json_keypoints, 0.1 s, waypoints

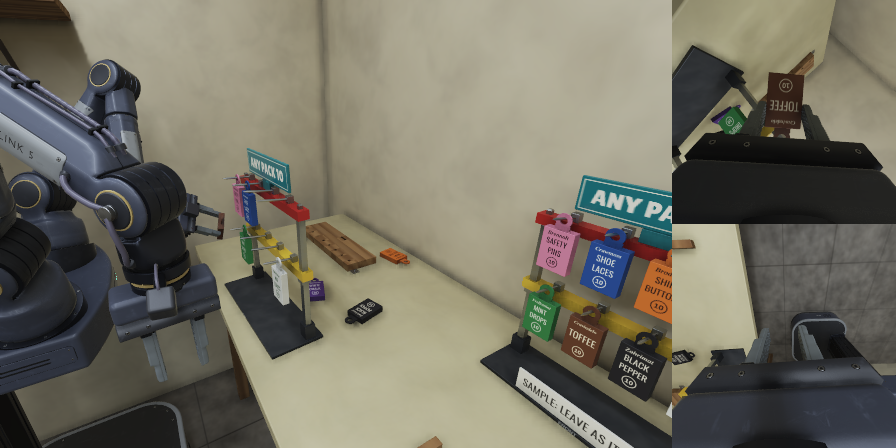R 292 -510 224, 0 0 -100, -100 -5 0, 40. L 449 68 183, 83 17 -52, 29 68 68, 50. Base. Camera 300 -921 559, 45 81 -38, 87 -49 -2
{"right": {"points": [292.0, -510.3, 344.0, 322.4, -508.4, 224.1, 262.3, -511.7, 223.9]}, "left": {"points": [348.8, 47.5, 245.6, 458.9, 92.1, 206.5, 438.8, 44.5, 158.9]}, "base": [0.0, 0.0, 0.000]}

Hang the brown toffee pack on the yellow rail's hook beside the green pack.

{"right": {"points": [292.0, -510.7, 344.1, 322.5, -508.8, 224.1, 262.4, -512.1, 224.0]}, "left": {"points": [329.1, 18.7, 242.8, 437.4, 64.4, 201.7, 424.2, 12.4, 162.6]}, "base": [-0.4, 0.3, 0.000]}
